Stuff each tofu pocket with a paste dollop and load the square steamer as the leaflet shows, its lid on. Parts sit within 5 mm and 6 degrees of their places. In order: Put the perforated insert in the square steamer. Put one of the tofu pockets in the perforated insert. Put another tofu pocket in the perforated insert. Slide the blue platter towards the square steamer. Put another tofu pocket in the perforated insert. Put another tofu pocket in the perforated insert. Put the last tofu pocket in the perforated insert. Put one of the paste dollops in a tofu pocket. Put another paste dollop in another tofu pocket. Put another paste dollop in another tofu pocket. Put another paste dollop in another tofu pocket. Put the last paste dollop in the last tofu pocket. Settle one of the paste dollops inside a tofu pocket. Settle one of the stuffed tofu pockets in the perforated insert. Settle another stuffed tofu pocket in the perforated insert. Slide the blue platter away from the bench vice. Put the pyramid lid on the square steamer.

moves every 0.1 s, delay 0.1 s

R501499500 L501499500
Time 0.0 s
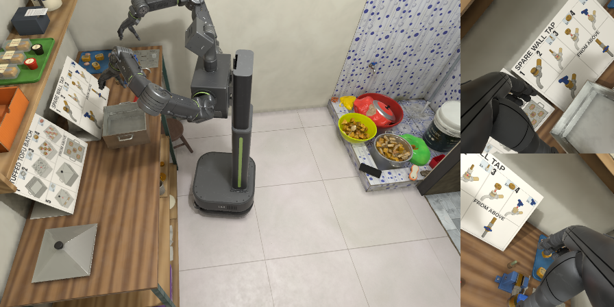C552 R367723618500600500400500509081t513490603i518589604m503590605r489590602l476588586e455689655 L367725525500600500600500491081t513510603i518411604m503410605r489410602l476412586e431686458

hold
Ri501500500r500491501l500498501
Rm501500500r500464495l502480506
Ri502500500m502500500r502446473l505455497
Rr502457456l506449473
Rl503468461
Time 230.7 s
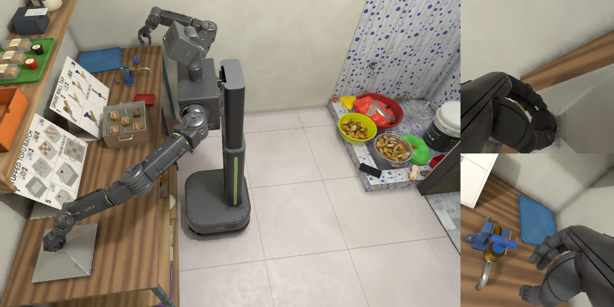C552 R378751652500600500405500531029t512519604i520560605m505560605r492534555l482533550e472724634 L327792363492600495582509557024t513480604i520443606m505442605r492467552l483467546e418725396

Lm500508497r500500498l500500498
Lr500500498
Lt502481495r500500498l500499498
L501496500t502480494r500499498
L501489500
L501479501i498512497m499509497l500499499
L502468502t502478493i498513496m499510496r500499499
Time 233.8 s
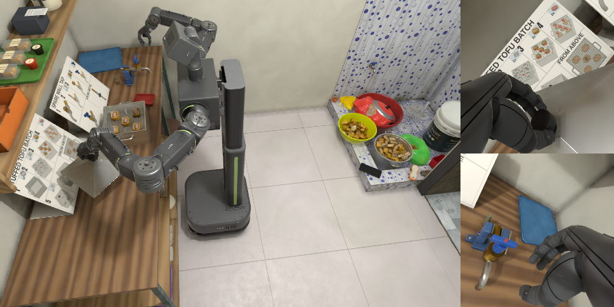C552 R377751652500600500405500531029t512519604i520560605m505560605r492534555l482533550e472724634 L353752446491600501598509484024t513480605i520444606m505443605r491464547l482465543e433702388

L503499562500514500500e465490526
L503500561501514500500e465490529
L504501562501514500500e465491532
L504502561501515500500e467493532
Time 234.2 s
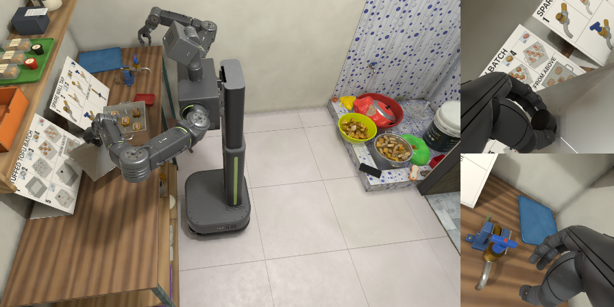C552 R377751652500600500405500531029t512519604i520560605m505560605r492534555l482533550e472724634 L353753467491600502595509469024t513480605i520444606m505443605r491464547l482465543e421699396

L505503561500515501500
L504504561501516501500
L504505560501517501500
L505508560501518500500e471503539
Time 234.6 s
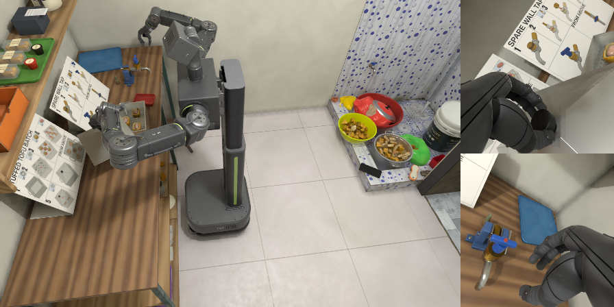C552 R377751652500600500405500531029t512519604i520560605m505560605r492534555l482533550e472724634 L355754488492600503588509454024t513480605i520444606m505443605r491464547l482465543e410697408

L505509559501519500500e473503541
L505510558501519500500
L504510553501518500500
L504510546501516500500
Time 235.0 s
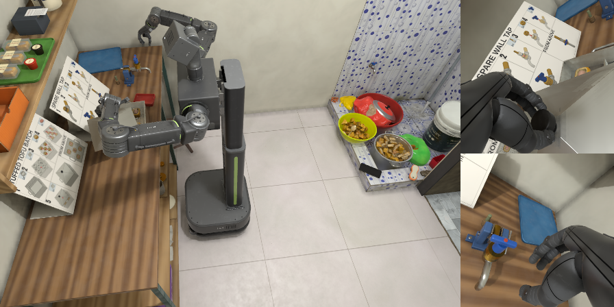C552 R377751652500600500405500531029t512519604i520560605m505560605r492534555l482533550e472724634 L356757508493600505576508436024t513480605i520444606m505443605r491464547l482465543e401698421

L504509537501512501500
L503508527501509501500
L502506517500506501500
hold
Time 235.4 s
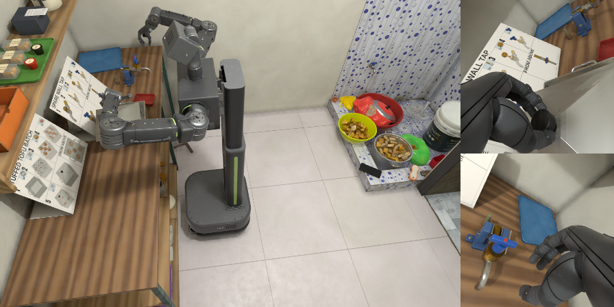C552 R377751652500600500405500531029t512519604i520560605m505560605r492534555l482533550e472724634 L357761522494600507565509425024t513480605i520444606m505443605r491464547l482465543e396701431

L501501502
hold
hold
hold
